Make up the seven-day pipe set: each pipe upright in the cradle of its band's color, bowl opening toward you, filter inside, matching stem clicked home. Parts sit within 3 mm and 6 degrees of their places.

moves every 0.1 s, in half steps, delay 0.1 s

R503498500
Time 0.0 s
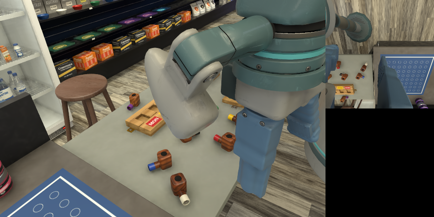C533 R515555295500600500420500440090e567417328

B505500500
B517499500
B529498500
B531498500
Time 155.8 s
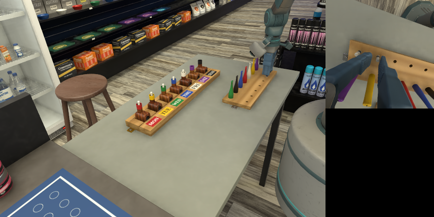C533 R605628509500600499441499420021e607492447

hold
R500498497
R500498497501500499479
hold
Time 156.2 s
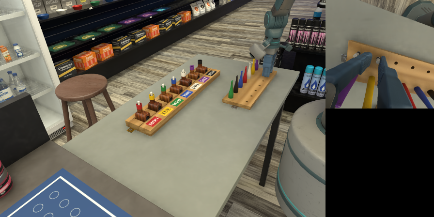C533 R606630509500600500441499420021e607493448

hold
hold
hold
hold
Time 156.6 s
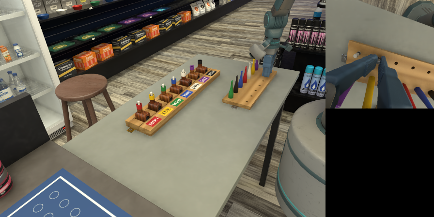C533 R606630509500600500441500420007e607493447

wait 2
R500482497
R497462497
R494430497
R487406499
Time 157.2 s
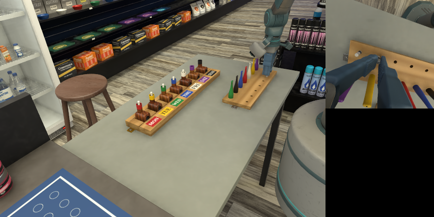C533 R606626509500600500441500420007e606491446

R466396501499500501500
R442404503
R418428505
R400452507497500500500
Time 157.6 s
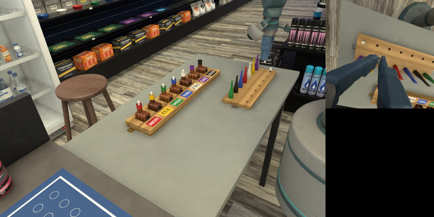C533 R599606510500600500440500420007e603481437

R390476509
R386490508497500503500
R386498508
R386500508
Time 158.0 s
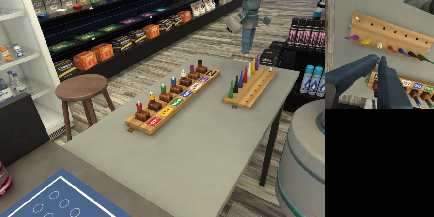C533 R576600512500600498440499420007e593482437

R386500508500500503500
R384500509
R384500509500500503500
R386500508
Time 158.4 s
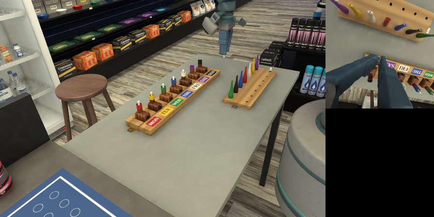C533 R552601515499600497440497420007e581488439

R387502506500500503500
R393506506
R410514506
R431520504500500503500
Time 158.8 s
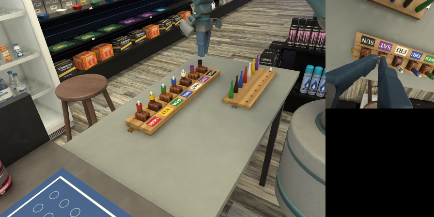C533 R528602517499600497440497420007e569498442

R460520501
R484518499
R496510499
R500502497
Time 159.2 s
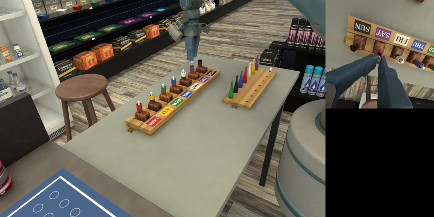C533 R517606518498600497440496420007e563504444

hold
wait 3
R501498499
hold
hold
